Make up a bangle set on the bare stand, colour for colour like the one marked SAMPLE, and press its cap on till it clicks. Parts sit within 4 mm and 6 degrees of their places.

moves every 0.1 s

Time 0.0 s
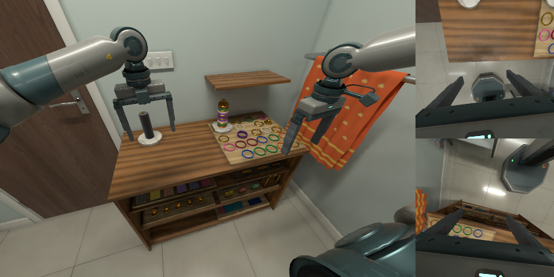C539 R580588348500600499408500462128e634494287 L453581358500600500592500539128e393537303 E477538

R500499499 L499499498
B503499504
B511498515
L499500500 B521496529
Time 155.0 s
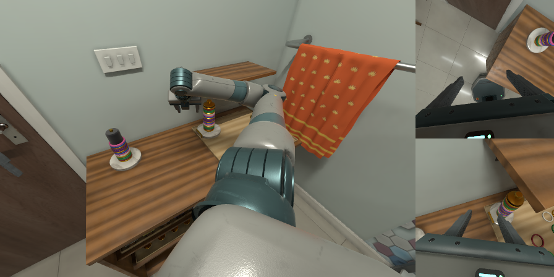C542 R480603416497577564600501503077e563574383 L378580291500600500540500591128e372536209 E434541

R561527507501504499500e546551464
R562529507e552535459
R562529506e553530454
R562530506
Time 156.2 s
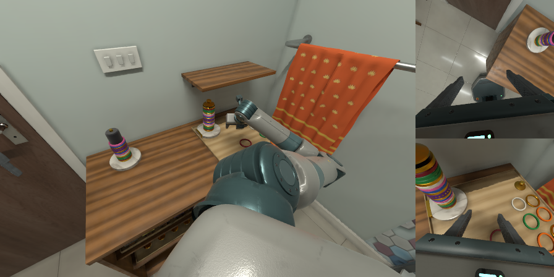C542 R543634425502577564600500496077e602611330 L377580291500600500540500591128e372536210 E434541

R560519521500508500500e500516477
R559515527500511500500e500506491
R558510532501514499500e498500503
R553503539501517499500e493497519
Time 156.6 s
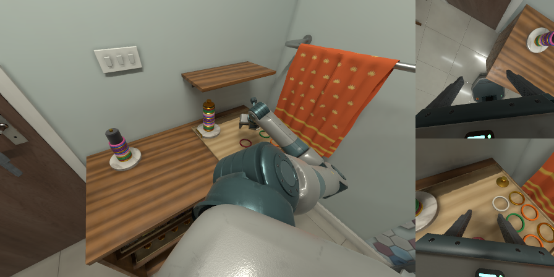C542 R564641434510577563599500484077e602615325 L377580291500600500540500591128e372536210 E434541

R548497543501519500500e489493530
R537500539501517500500e487495531
R525506529501514499500
R513507517501509499500
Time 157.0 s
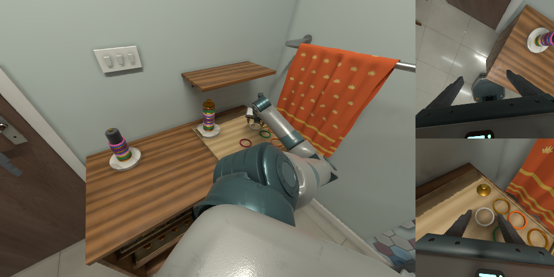C542 R579642448522577560594500465077e598613333 L377580291500600500540500591128e372536209 E434541

hold
hold
hold
hold
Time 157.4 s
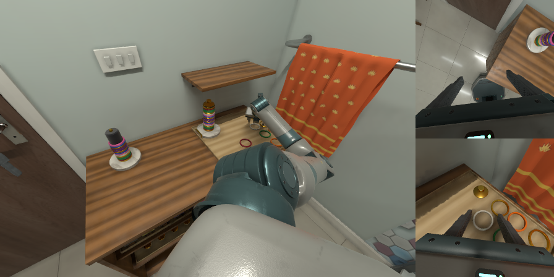C542 R580643450525577559592500461077e597613335 L377580291500600500540500591128e372536209 E434541

hold
hold
hold
R500498500
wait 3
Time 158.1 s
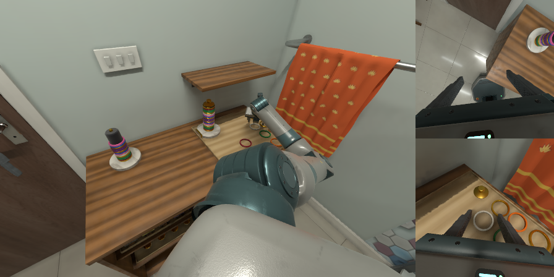C542 R580643450525577559592500461077e597613336 L377580291500600500540500591128e372536209 E434541

R500507499
R500514499
R500517499
R500514500
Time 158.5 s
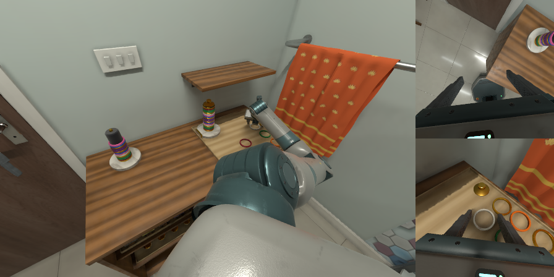C542 R580648451525577559592500461077e597615335 L377580291500600500540500591128e372536209 E434541

hold
R500503499
hold
R500499499500500500483
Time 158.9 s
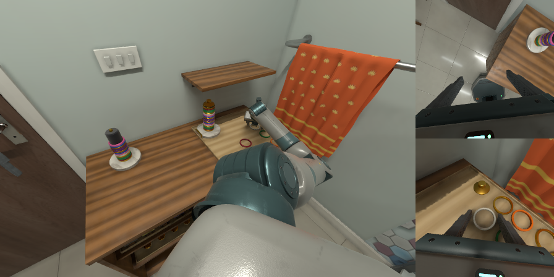C542 R580650451525577559592500461077e596615334 L377580291500600500540500591128e372536209 E434541

R501498499
hold
hold
R500496499
R498484497
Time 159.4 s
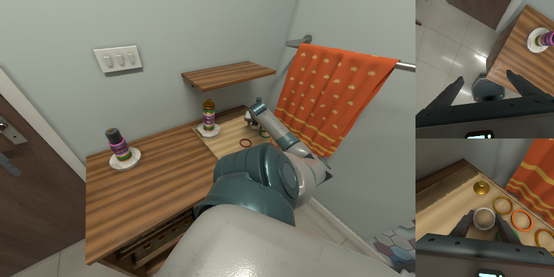C542 R580649451525577559592500461065e597615335 L377580291500600500540500591128e372536209 E434541

R494472494
R481468482500502500500e499496505
R467471471500503500500e495502504
R456476463500504500500
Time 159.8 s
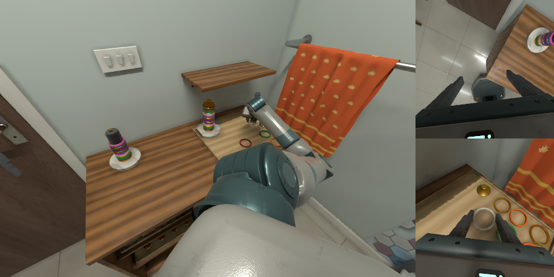C542 R574640446526576559592500460065e597614336 L377580291500600500540500591128e372536209 E434541

R452479462
R449479463499503501500
R448479465
R446478468499500500500
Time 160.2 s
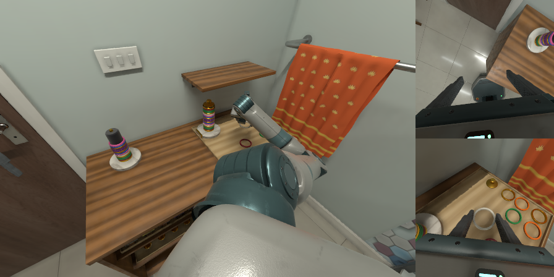C542 R556633433528576558590500457065e593615340 L377580291500600500540500591128e372536209 E434541

R445477470e490480533
R443476473500497500500e494462540
R442477474499496500500e494449546
R441477477499495501500e487446548
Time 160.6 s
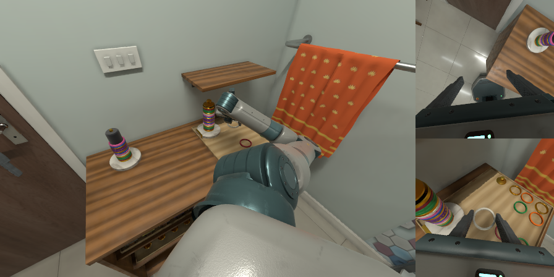C542 R536625424527576560591500459065e591604352 L378580291500600500540500591128e372536209 E434541

R440477479499494501500e477448549
R439477481499493501500e469452548
R438477483499492500500e463453547
R438476485499491500500e458452544
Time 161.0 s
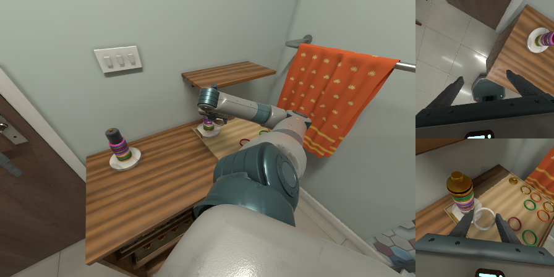C542 R514617417522576561594500467065e582586369 L378580291500600500540500591128e372536209 E434541

R437476487499490500500e455449541
R437475488499490501500e454447536
R437476488499489501500
R437476488499489501500
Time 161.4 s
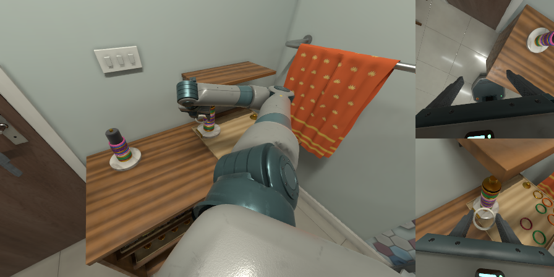C542 R492609413514576563598500478065e566568383 L378580291500600500540500591128e372536209 E434541

R436478487500488501500
R435479485500487501500
R435481484500486501500e447443510
R435483483499486501500e448451506
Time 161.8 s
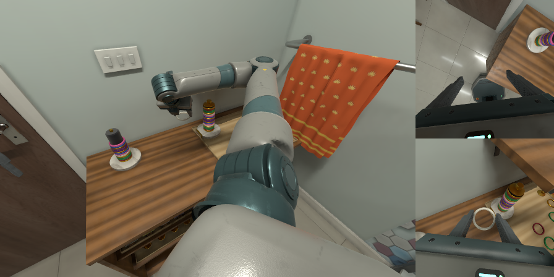C542 R469602409505576565600500493065e547545389 L378581291500600500540500591128e372536209 E434541

R435485482499485501500
R434486481499484501500
R434487479500484500500
R434489477500483501500
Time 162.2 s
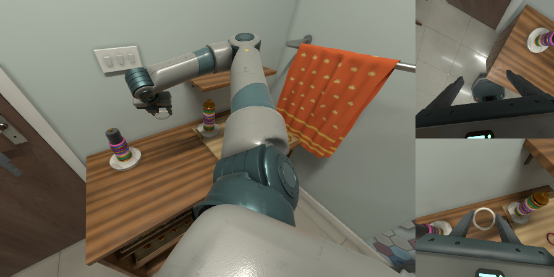C542 R446597403493577564599499511065e529530389 L378580291500600500540500591128e372536209 E434541

R434490476500482501500e453477494
R435493475500481501500e455483493
R435495474500481501500e455486492
R435497473500480501500e456486490
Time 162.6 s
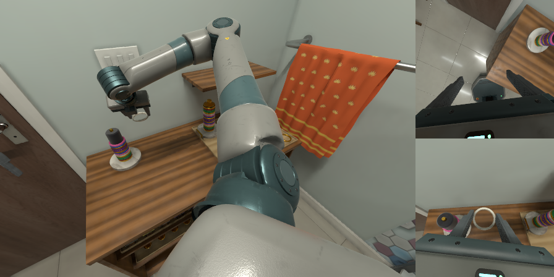C542 R423595395480577561595499532065e512522387 L378580291500600500540500591128e373536209 E434541

R435498472499480501500e457480486
R438501472500480501500e458483485
R444505474500482501500
R461513482500487501500
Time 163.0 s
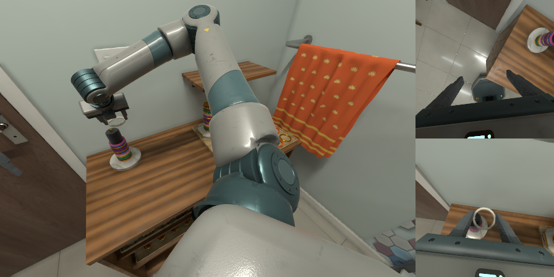C542 R401596386466577555585499553065e497516382 L378580291500600500540500591128e373536209 E434541

R477517490500492501500
R491514496
hold
R500501498
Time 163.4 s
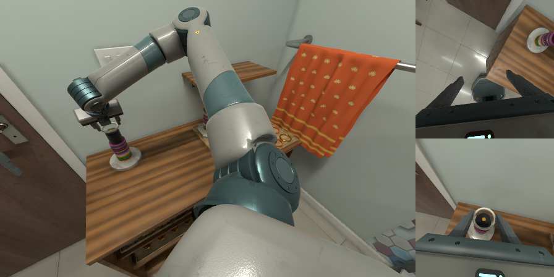C542 R395601383462576552581500559065e493517381 L378580291500600500540500591128e373535209 E434541

hold
hold
R501504499
R501509498
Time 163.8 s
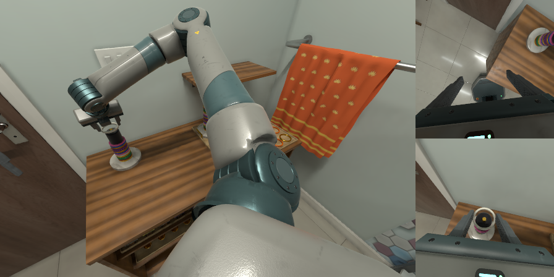C542 R395601383462576552581500559065e492517381 L378580291500600500540500591128e373535209 E434541

R501515498
R500518498
R500526499e487507499
R501532499e485507498
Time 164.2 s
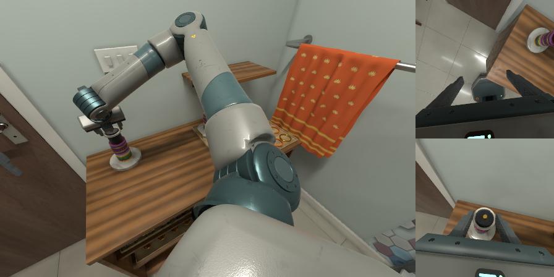C542 R395608383462576552581500559065e490520382 L378580291500600500540500591128e373536209 E434541

R501529499
R501522498500500500523
R501511498
hold
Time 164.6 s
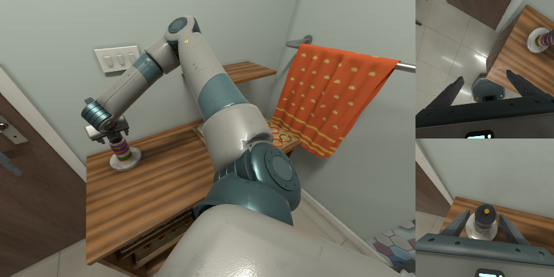C542 R395617383462576552581500559088e486522381 L378580291500600500540500591128e373536209 E434541

hold
hold
hold
R502485496
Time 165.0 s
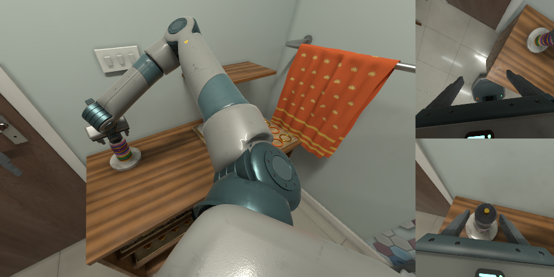C542 R395617383462576552581500559088e486522381 L378580291500600500540500591128e373536209 E434541

R505469494
R513453495500501500500e520478498
R523447499500504500500e529478500
R537457509500508500500
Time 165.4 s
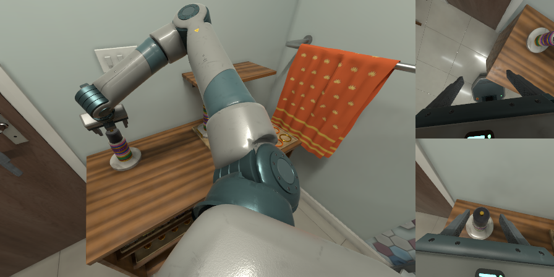C542 R401602383463576553582500557088e493515381 L378580291500600500540500591128e373536209 E434541

R550472521500512500492
R558485530500514499500
R561490533500515499500e549510512
R562491533500516499500e550515512
